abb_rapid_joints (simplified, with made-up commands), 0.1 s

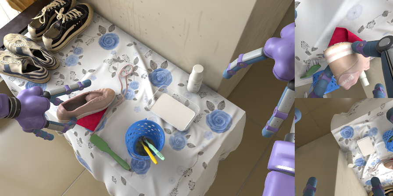R joints 31 15 70 58 -127 -47, 647 -397 354, 0 0 -100, 6 100 0, 195, tips 0 -110 179, 109 0 179, 0 109 179, -109 0 179. L joints 9 2 48 63 -47 -149, 561 148 54, 42 -48 -77, 63 77 -14, 48, tips 0 33 178, 116 0 177, 0 -34 177, -125 0 174. Camera 263 -214 953, 42 13 -90, 28 -96 -1
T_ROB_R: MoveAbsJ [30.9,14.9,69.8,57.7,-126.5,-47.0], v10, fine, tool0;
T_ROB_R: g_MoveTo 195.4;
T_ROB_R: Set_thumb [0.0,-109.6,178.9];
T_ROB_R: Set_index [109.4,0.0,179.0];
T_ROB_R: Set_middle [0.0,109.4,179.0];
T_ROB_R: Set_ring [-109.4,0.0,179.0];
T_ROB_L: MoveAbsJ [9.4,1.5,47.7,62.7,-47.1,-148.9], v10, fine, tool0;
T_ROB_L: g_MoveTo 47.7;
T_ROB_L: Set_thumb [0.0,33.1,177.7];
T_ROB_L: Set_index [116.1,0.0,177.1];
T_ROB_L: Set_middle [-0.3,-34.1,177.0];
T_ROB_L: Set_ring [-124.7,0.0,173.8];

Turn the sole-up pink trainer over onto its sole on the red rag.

T_ROB_R: MoveAbsJ [30.9,14.9,69.9,57.8,-126.5,-47.0], v10, fine, tool0;
T_ROB_L: MoveAbsJ [11.1,1.7,43.4,64.1,-46.0,-152.0], v200, fine, tool0;
T_ROB_L: g_MoveTo 32.8;
T_ROB_L: Set_thumb [0.0,16.2,169.8];
T_ROB_L: Set_index [116.8,0.0,176.4];
T_ROB_L: Set_middle [0.6,-9.4,164.8];
T_ROB_L: Set_ring [-129.5,0.0,170.5];
